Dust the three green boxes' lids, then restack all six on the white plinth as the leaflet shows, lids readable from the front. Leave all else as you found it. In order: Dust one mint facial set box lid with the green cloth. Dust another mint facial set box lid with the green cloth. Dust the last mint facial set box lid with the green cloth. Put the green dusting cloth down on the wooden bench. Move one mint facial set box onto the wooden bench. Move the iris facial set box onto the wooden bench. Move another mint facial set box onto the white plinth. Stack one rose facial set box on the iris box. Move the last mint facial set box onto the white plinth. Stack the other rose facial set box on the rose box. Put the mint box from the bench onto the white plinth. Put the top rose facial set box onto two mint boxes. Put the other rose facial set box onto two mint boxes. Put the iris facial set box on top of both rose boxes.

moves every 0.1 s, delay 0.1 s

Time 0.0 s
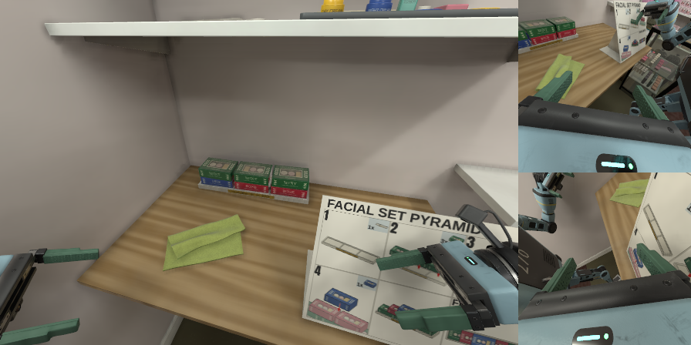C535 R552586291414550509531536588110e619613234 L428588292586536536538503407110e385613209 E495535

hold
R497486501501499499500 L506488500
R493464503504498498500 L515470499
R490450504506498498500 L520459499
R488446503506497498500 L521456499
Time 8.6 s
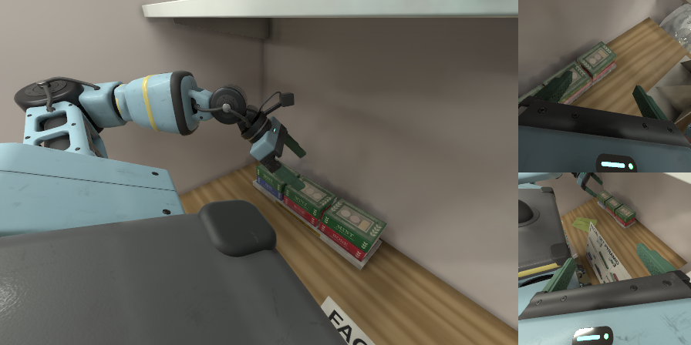C538 R565520202477557579596500528110e599557129 L524571347574567494486506401110e409536341 E559538

L468502533499482497500e473493471
L469501530499483496500e476496472
L470501526498485496500e479499474
L472500522498487496500e482500477
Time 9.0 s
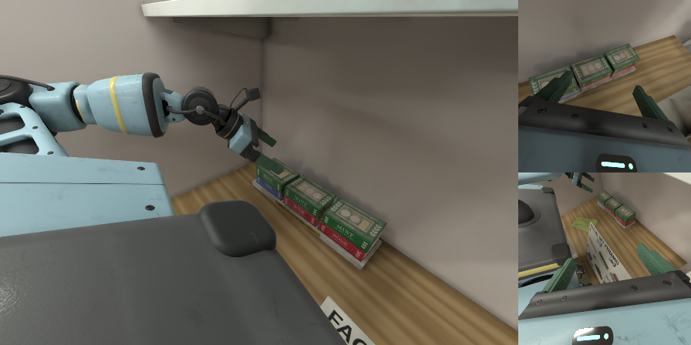C538 R565520202477557579596500528110e599557129 L510571360577562513513504401110e396532328 E559538

L475502518499489496500e485501479
L480502514499491497500e488502483
L485502510499493498500e492503488
L490501507499495498500
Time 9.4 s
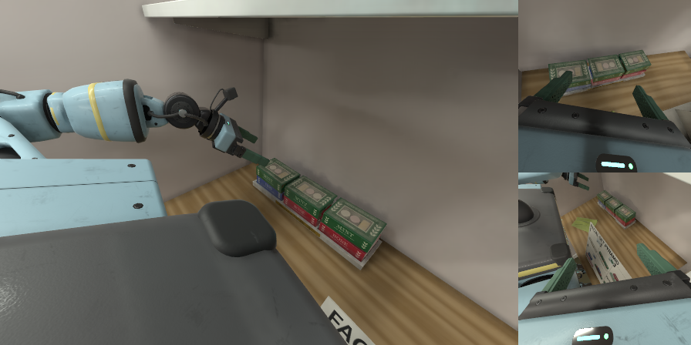C538 R565520202477557579596500528110e599557129 L499572368578558523528501404110e390533319 E559538

L494501503499497499500
L498500501
hold
hold
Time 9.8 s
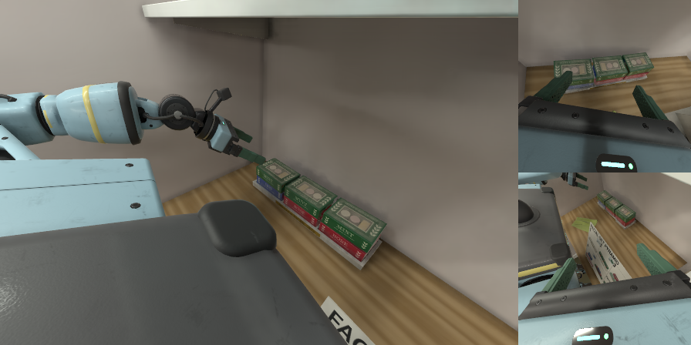C538 R565520202477557579596500528110e599557129 L497572369578557526532500405110e388534317 E559538

hold
R500502500 L500502500
R502508501500500501500e498506493 L500509500e505490498
R503517502499500501500e496512487 L500519500500500501500e509487496
R502524500e495517485 L501525499e511493496
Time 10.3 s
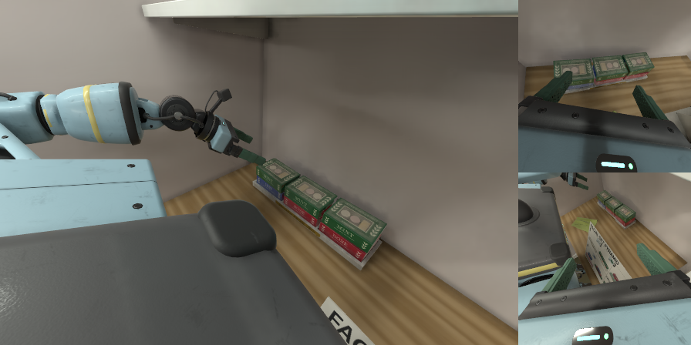C538 R565520202477557579596500528110e598557128 L497573369578557526532500405110e389531316 E559538

R499524499e494519485 L500524500e509501496
R498521499e495517489 L499520500e506507495
R498517499e496514491 L499516500500500499500e504510495
R498512499501500499500e497510492 L500511500e503510494
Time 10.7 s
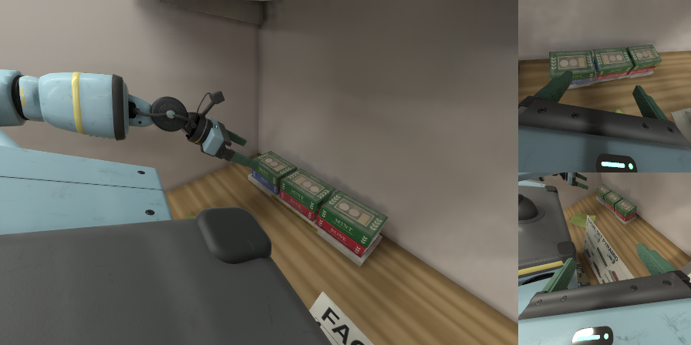C538 R561521199477558578596501527110e592555119 L493573366577558526532500405110e388520312 E559537

Re498503494 L503505502500500499500e502506493
R505501503
hold
hold
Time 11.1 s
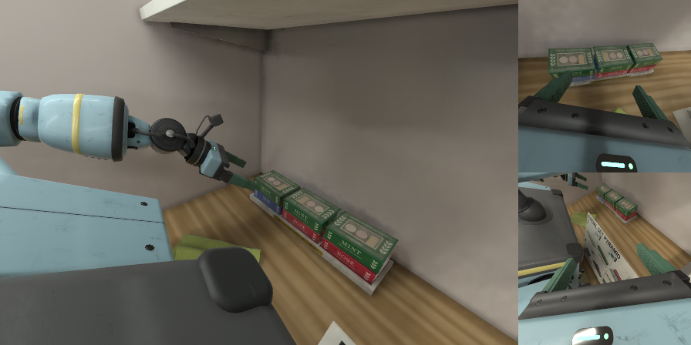C531 R558519196479557580597499526110e589553115 L493571364578557525530500405110e391519311 E560531

hold
L495512496499510502495e488522495
L483520487499520502491e479543489
L507504504499500501500
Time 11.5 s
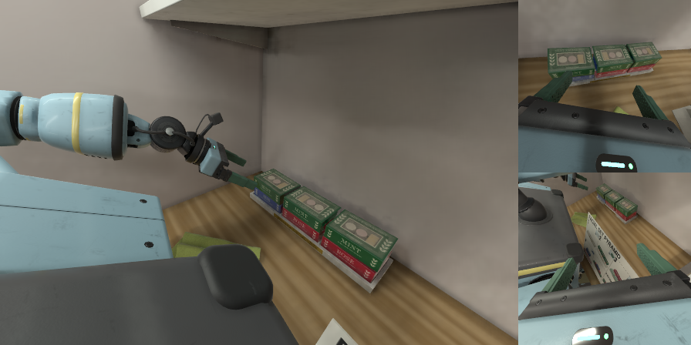C532 R558519196479557580597499526110e589553115 L493572364579557524529500404105e391519311 E560532

hold
hold
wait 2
L495512497500510502497e489522495
L483521487500520502497e480542489
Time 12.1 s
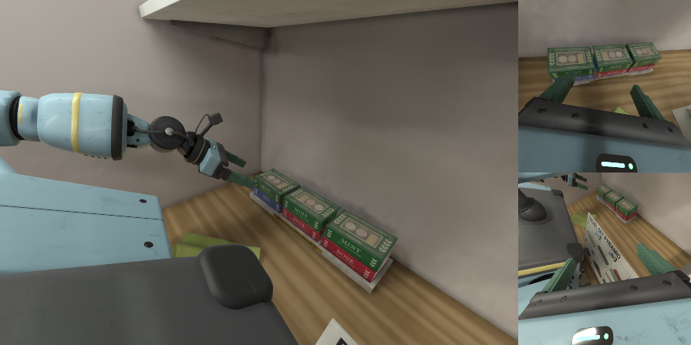C532 R558519196479557580597499526110e589553115 L493572364579557524529500404100e391519311 E560532

L507504505499500501500
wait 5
R508498506500500501500e498496498 L508504504e500497502
R508493506e496490496 L508505504e501493504
R508489505499500500500e495485495 L507505505e501489506
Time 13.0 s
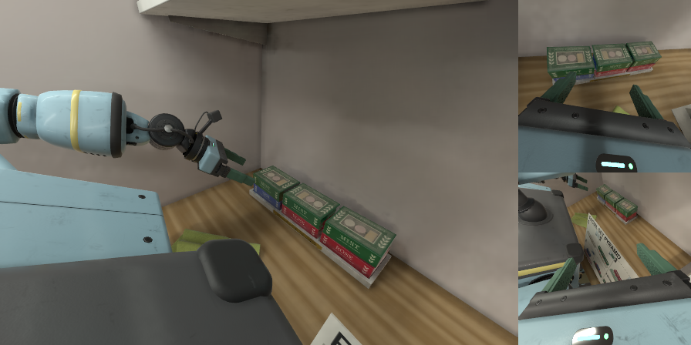C534 R558518197479556580597499526110e590553116 L492572364578557524529500404098e390520311 E560534

R507486505e495483496 Le501487508
R506484506e494481496 Le501484510
R505501504 L504502503
hold
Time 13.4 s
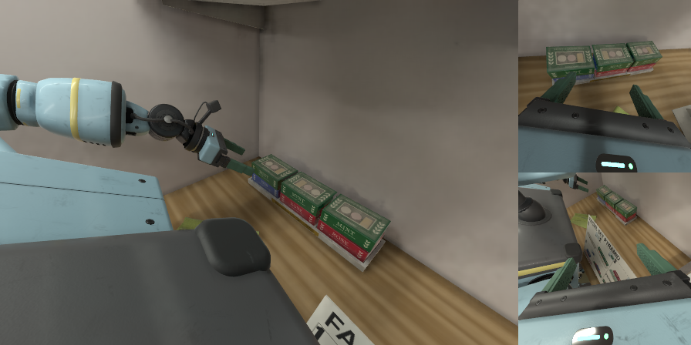C536 R559518198478557579596499527110e590551116 L492574365578557525530500405098e390519312 E559536

L505502504
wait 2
E499504
E499490
E498473
